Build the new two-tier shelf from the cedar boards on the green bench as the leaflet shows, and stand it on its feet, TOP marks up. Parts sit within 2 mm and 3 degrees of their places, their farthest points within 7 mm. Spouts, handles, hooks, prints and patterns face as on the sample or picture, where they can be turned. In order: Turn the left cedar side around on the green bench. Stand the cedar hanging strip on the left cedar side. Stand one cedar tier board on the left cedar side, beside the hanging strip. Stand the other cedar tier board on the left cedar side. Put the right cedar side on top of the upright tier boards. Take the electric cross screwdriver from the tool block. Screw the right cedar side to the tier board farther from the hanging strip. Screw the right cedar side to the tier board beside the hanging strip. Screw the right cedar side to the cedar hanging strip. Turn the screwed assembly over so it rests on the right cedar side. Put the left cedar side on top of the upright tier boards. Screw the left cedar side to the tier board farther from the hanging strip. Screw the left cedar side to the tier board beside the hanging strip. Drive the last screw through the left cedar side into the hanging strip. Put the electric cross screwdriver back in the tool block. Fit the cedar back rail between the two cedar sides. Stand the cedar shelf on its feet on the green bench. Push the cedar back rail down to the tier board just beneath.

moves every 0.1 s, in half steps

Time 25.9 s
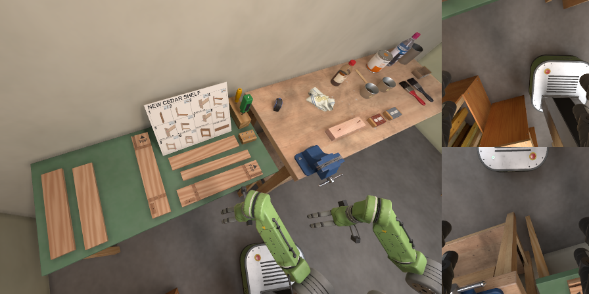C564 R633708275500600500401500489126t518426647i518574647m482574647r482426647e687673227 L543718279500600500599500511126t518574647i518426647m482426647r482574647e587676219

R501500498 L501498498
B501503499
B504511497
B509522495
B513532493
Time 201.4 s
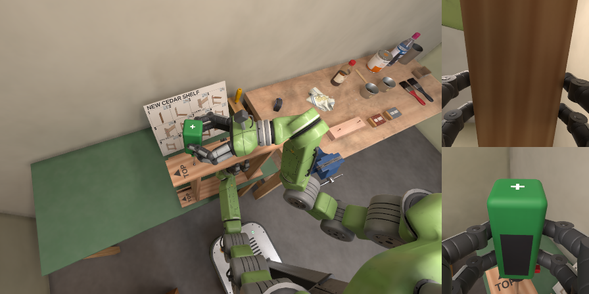C564 R494611309406533500499498600034t519477645i518528646m482526646r482476645e583658291 L528658324500400500460500591086t519552647i518450647m482450647r482552647e536708248

R491528505498500496500
R489534506
R486538508497502495500
R484542509
R484542509
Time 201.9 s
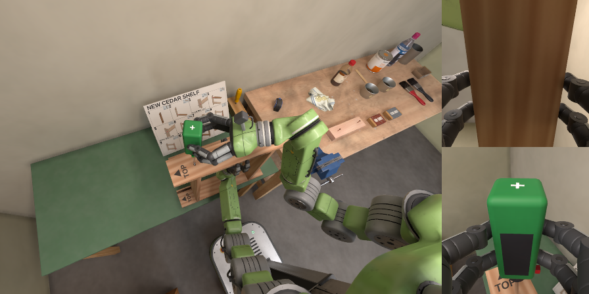C564 R494611309405533500499497600034t519477645i518528646m482527645r482476645e583659291 L528658324500400500460500592086t519552647i518450647m482451647r482552647e536708249

R485542510496502493500
R485542510
hold
R484542509
R486542508
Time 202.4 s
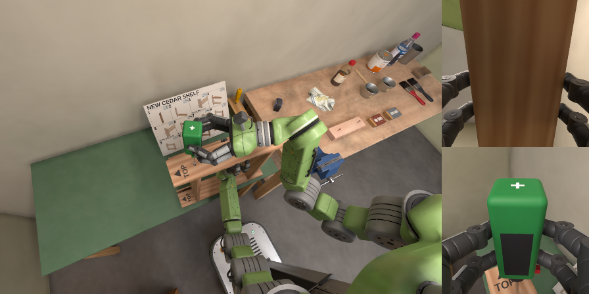C564 R494612309406533499498497600034t519477645i518528646m482526645r482476645e583659291 L528658324500400500460500592086t519552647i518450647m482451647r482552647e536708249

R486542508
hold
hold
hold
hold
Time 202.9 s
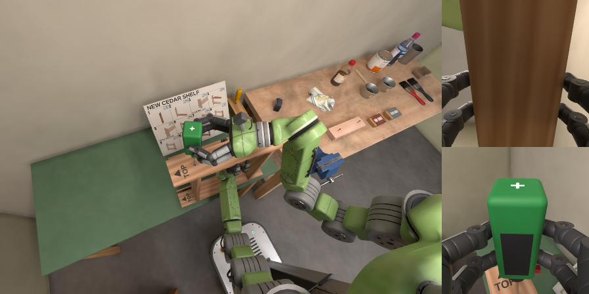C564 R494612309406533499498497600034t519477645i518528646m482527645r482476645e583660291 L528658324500400500460500592086t519552647i518450647m482451647r482552647e536708249

hold
R487538509
hold
R489538508
R490538507
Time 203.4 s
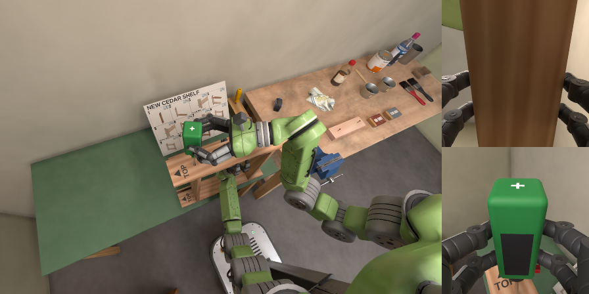C564 R494613309406533499498497600034t519477645i518528646m482527646r482476645e583660291 L528658324500400500460500592086t519552647i518450647m482451647r482552647e536708249

R490538507
hold
R488540507
hold
hold
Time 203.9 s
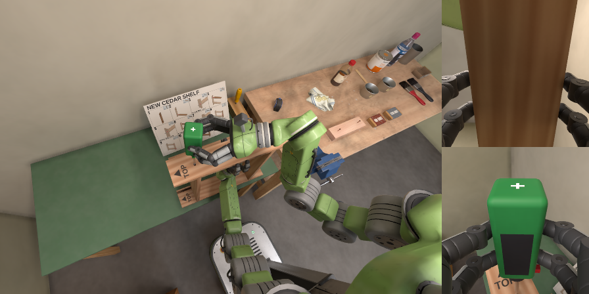C564 R495613309406533499498497600034t519477645i518528646m482527646r482476645e584660291 L528658324500400500460500592086t519552647i518450647m482451647r482552647e536708249

R487540509
hold
hold
R488540507
hold
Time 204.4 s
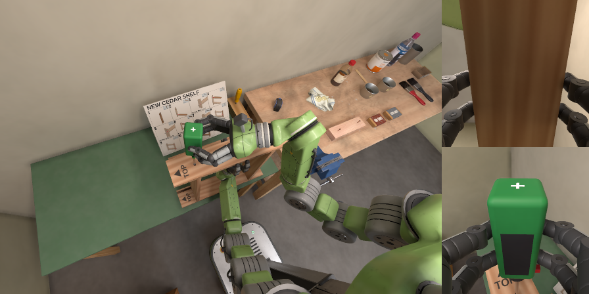C564 R495614309406533499498497600034t519477645i518528646m482527646r482476645e584661291 L528658324500400500460500592086t519552647i518450647m482451647r482552647e536708249

hold
hold
hold
hold
R489538508
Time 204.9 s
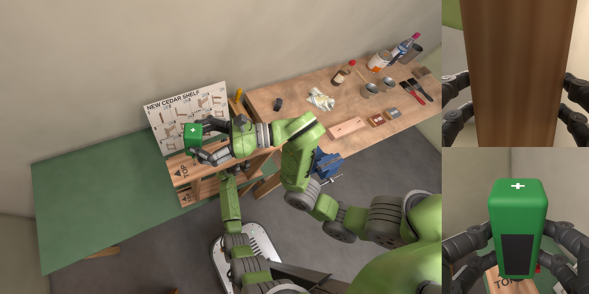C564 R494614309406533499498497600034t519477645i518528646m482527646r482476645e584661291 L528658324500400500460500592086t519552647i518450647m482451647r482552647e536708249

R490540507
hold
hold
hold
R488540507
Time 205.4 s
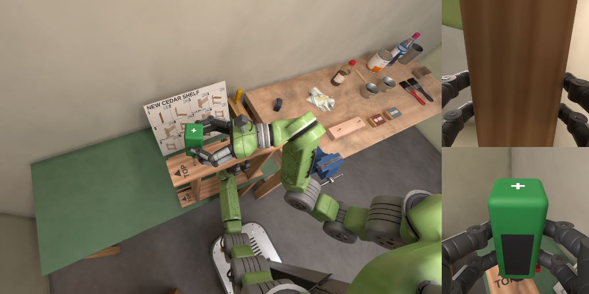C564 R495614309406533499498497600034t519478645i518528646m482527646r482476645e584661291 L528658324500400500460500592086t519552647i518450647m482451647r482552647e536708249

hold
hold
hold
R487540509
hold
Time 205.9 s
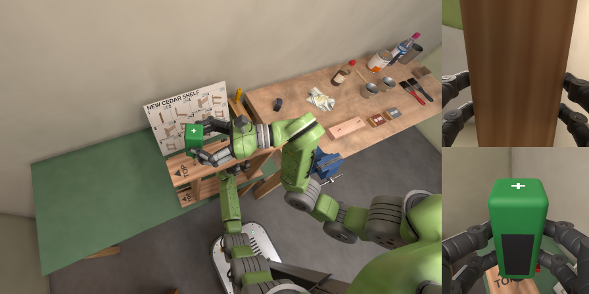C564 R495615309406533499498497600034t519478645i518528646m482527646r482476645e584662291 L528658324500400500460500592086t519552647i518450647m482451647r482552647e536708249

hold
hold
R488538507
hold
hold
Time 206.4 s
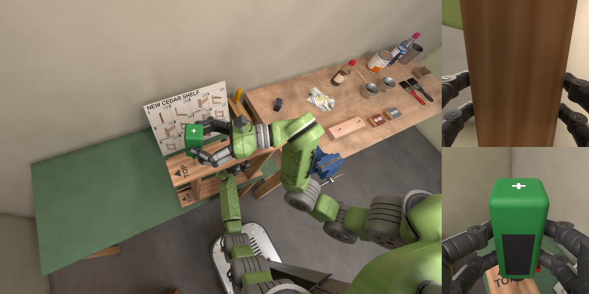C564 R495615309406533499497497600034t519478645i518528646m482527646r482477644e585662290 L528658324500400500460500592086t519552647i518450647m482451647r482552647e536708249

hold
R489538506
hold
hold
R489538506
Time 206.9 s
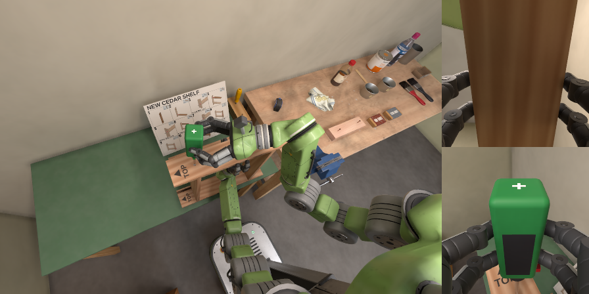C564 R495615309406533499497497600034t519478645i518528647m482527646r482477644e585662290 L528658324500400500460500592086t519552647i518450647m482451647r482552647e536708249

hold
hold
R489538508
hold
R488538507
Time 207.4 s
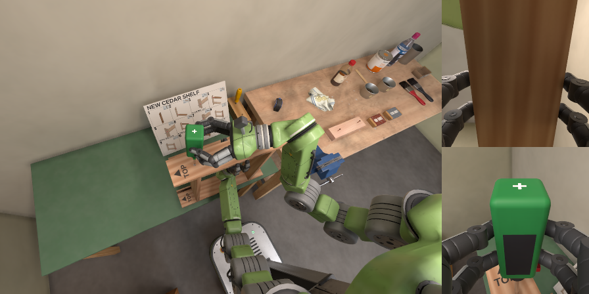C564 R495616309406533498497497600034t519478645i518529647m482528646r482477644e585663290 L528658324500400500460500592086t519552647i518450647m482451647r482552647e536708249

Rm500443462r500551466
hold
hold
R496516502495506496500 Lt500499500i500504500m500503500r500495500
R504490500496506497500 Li500501500m500501500r500499500
R511452503499508503500 Lt500501500i500499500m500499500r500501500
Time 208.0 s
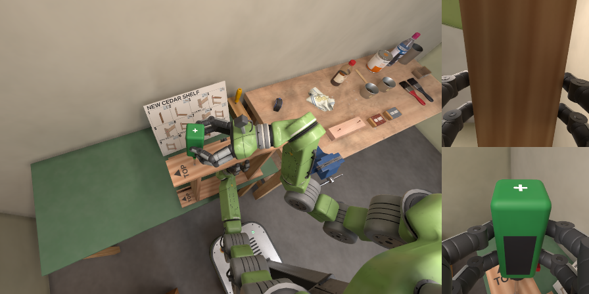C564 R495615309406534500499497600034t518479645i518529647m482528647r482477644e585662290 L528658325500400500460500592087t519552647i518449646m482449647r482552647e536708249

R524420510501510511500 Lt500502500i500499500m500499500r500502500
R548434531501514518500e510492519 Lt500503500i500498500m500498500r500503500e500496500
R564472556501520522500 Lt500503500i500497500m500498500r500503500
R567500578500522521500 Li500497500m500497500r500501500
R562512590500520516500
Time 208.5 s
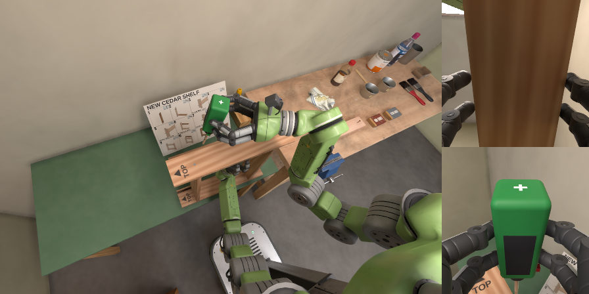C564 R508604324403518515514498599034t518479645i518529647m482528647r482477644e590663295 L528658324500400500460500591093t519556647i518446647m482447647r482555647e536708248

R555520593498520510500
R550524593498518505500 Lt500499500i500499500m500499500
R546530591499516503500
R547534588498516501500
R550536584496516500500
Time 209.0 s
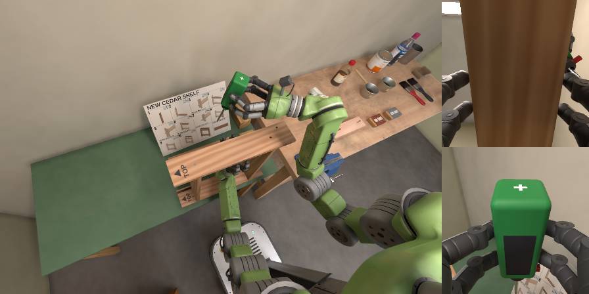C564 R521612350405515529529501596034t518479645i518529647m482528647r482477644e601670301 L528658325500400500460500591094t519555647i518445647m482446647r482555647e536708248

R552540584495514498500e530520522
R552546581496512497500e527524522 Le499502503
R551550579496512497500
R551554575496512497500t500539477i500442460m500443461r500551465
R553560569496510497500
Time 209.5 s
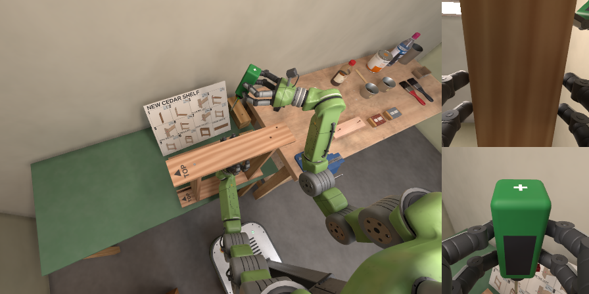C564 R535626372409518538539504592034t518479645i518529647m482528647r482477644e609675305 L528658325500400500460500591094t519555647i518445647m482446647r482555647e536708248

R555564564498510496500
R554568559497510495500
R553572553497508495500
R553578549497506495500
R552584542497506495500
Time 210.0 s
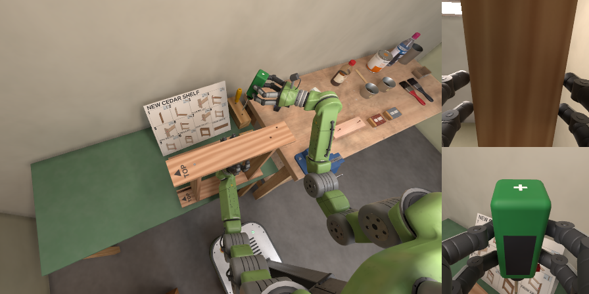C564 R550646388413523544546505589034t518479645i518529647m482528647r482477644e617682304 L528658325500400500460500591094t519555647i518445647m482446647r482555647e536708248

R550586534497504495500
R547590525499504494500
R543594518501502493500
R540598508501500493500
R538600498501500493500
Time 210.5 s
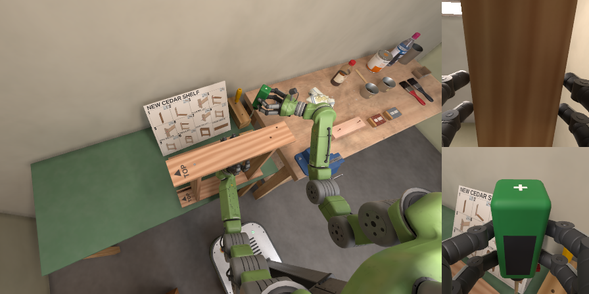C564 R562672394415529545547503588034t518479645i518529647m482528647r482477644e622690299 L528658325500400500460500591094t519555647i518445647m482446647r482555647e536708248

R531600486502498492500
R525600480502496492500
R517600477502496492500
R510596481503498494500
R503580489
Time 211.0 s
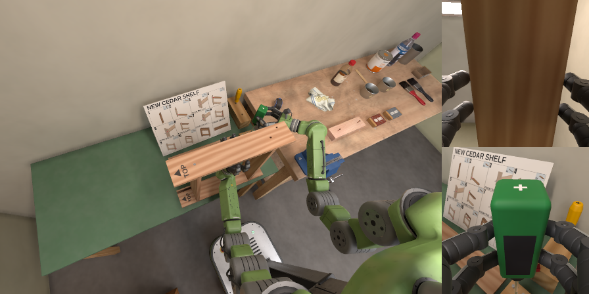C564 R568700390416533544545498589034t518479645i518529647m482528647r482477644e625698289 L528658325500400500460500591094t519555647i518445647m482446647r482555647e536708248

R500558496
R498530496
R498508496
hold
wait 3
R498496496 L497500495
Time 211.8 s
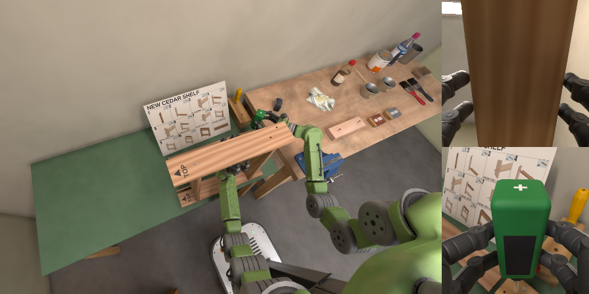C564 R567706390416533544545498589034t518479645i518529647m482528647r482477644e625700287 L528658325500400500460500591094t519555647i518445647m482446647r482555647e536708248

hold
R498496496500498500500
hold
R501496497
R501498497
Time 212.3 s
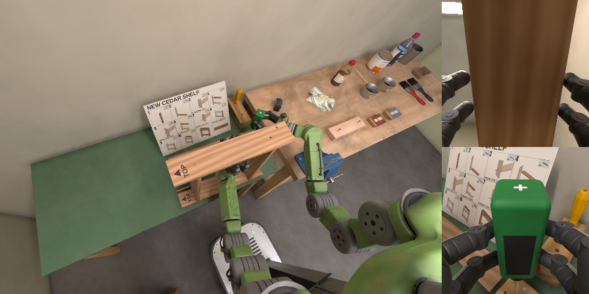C564 R567705390416533543545498589034t518479645i518529647m482528647r482477644e625700287 L528658324500400500460500591094t519555647i518445647m482446647r482555647e536708248

R506504494
R509512491
R505514493r500551464
R503512496
R501510497
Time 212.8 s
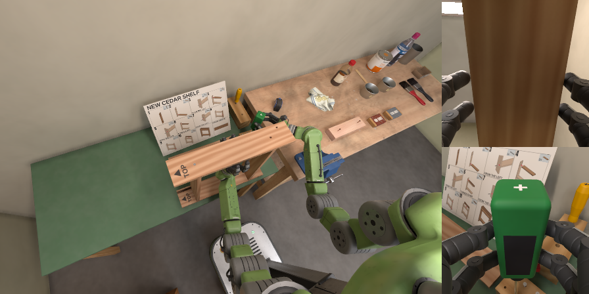C564 R568709389416533543545498589034t518479645i518529647m482528647r482477644e625701286 L528658324500400500460500591094t519555647i518445647m482446647r482555647e536708248

R498510496
R498510496
R499508498
R501510497497500499500
hold
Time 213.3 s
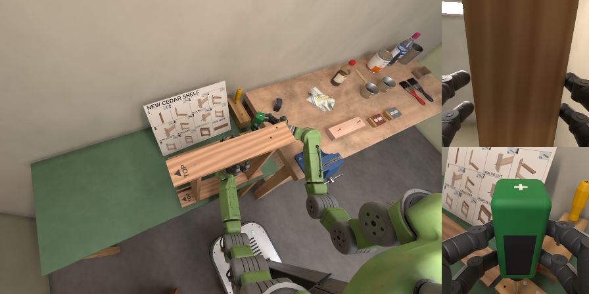C564 R568710389416533543545498589034t519479645i518529647m482528647r482477644e625701286 L528658324500400500460500591094t519555647i518445647m482446647r482555647e536708248

hold
hold
hold
R498510496
hold
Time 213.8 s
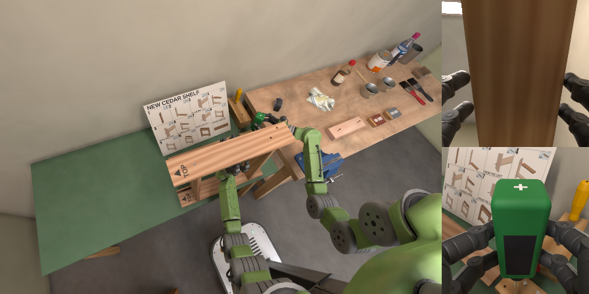C564 R568710389416533543545498590034t519479645i518529647m482528647r482477644e625701286 L528658324500400500460500591094t519555647i518445647m482446647r482555647e536708248

hold
hold
hold
hold
hold
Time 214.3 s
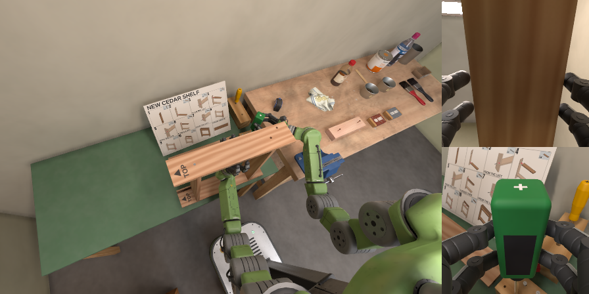C564 R568710389416533543545498589034t519479645i518529647m482528647r482477644e625701286 L528658324500400500460500591094t519555647i518445647m482446647r482555647e536708248

hold
hold
hold
hold
hold
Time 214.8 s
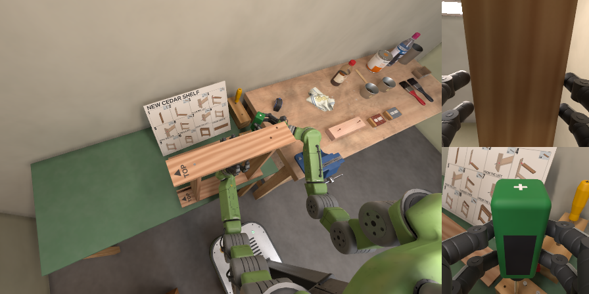C564 R568710389416533543545498589034t519479645i518529647m482528647r482477644e625701286 L528658324500400500460500591094t519555647i518445647m482446647r482555647e536708248

hold
R500496496
R500480496
R499466498
R501454497
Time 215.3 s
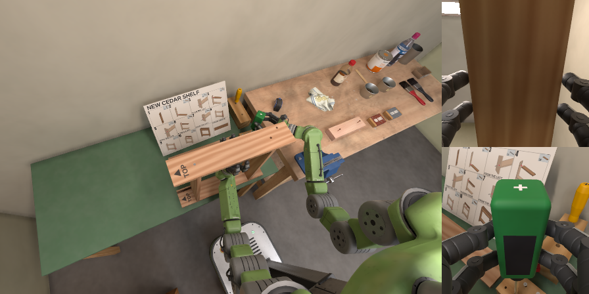C564 R568708389416534542545499589034t518479645i518529647m482528647r482477644e625700287 L528658325500400500460500591094t519555647i518445647m482446647r482555647e536708248

R502450495
R500438496
R498420501505502497500
R498400508510502497500
R496390509512500498500
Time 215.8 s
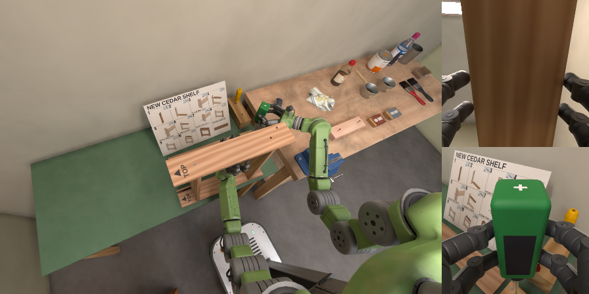C564 R568689390417533544546495589034t518479645i518529647m482528647r482477644e625696290 L528658324500400500460500591094t519555647i518445647m482446647r482555647e536708248

R495388507512500498500e495474541
R496386505512500501500e495472541
R496388500512498505500e496470539
R492388493511498508500e497468538
R491388487508496507500
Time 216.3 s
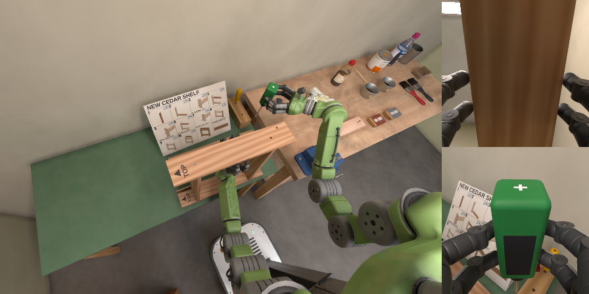C564 R567659392416527547545487588034t518479645i518529647m482528647r482477644e624688300 L528658324500400500460500591094t519555647i518445647m482446647r482555647e536708248

R490388481506494508500
R489390476506494511500
R490394469506492511500
R488394461505490509500i500442461m500443462r500552463
R488398452502488508500
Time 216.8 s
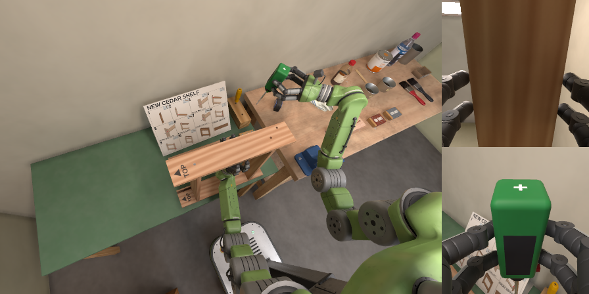C564 R564630385411518542540486591034t518479645i518529647m482528647r482477644e623678309 L528658324500400500460500591094t519555647i518445647m482446647r482555647e536708248

R489402445500486509500
R489406438499484507500
R488410431499482503500
R490420422497480499500
R490428414495480496500
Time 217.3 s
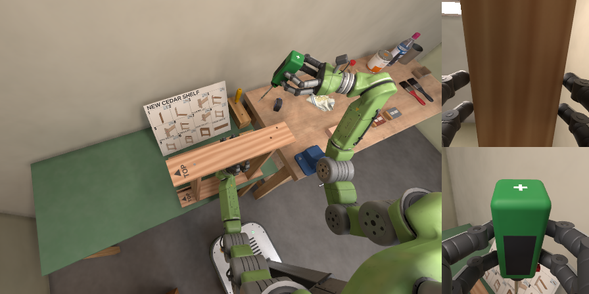C564 R561606368405515528526489596034t518479645i518529647m482528647r482477644e623664314 L528658324500400500460500591094t519555647i518445647m482446647r482555647e536708248

R496438407494478492500e498448513
R498448399493478488500e498446508 Le499498503
R502470397491480482500e496452505
R504492402490482478500e493466508
R505514434493488483500e496494505
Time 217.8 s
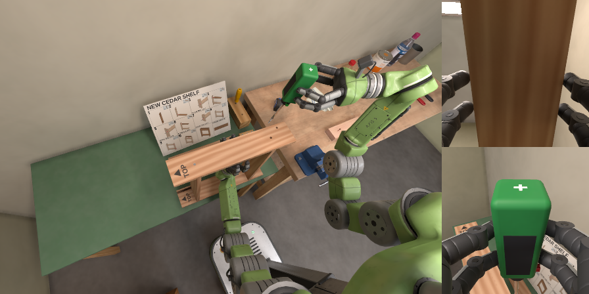C564 R560597342405529509507495600034t518479645i518529647m482528647r482477644e622652315 L528658324500400500460500591094t519555647i518445647m482446647r482555647e536708248

R503532467497494490500e496518497 Le499502503
R501526488
R500510496499498498500
hold
hold
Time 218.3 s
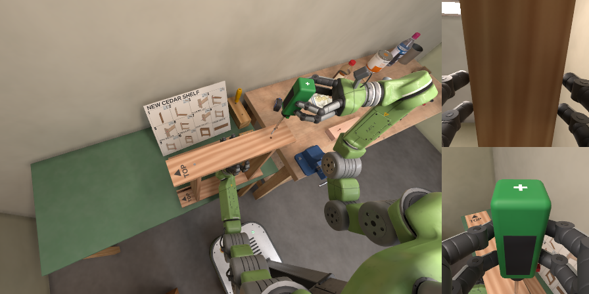C564 R561602338406533505504496600034t518479645i518529647m482528647r482477644e622655314 L528658324500400500460500591094t519555647i518445647m482446647r482555647e536708248

hold
hold
R500498496
R500500496
hold
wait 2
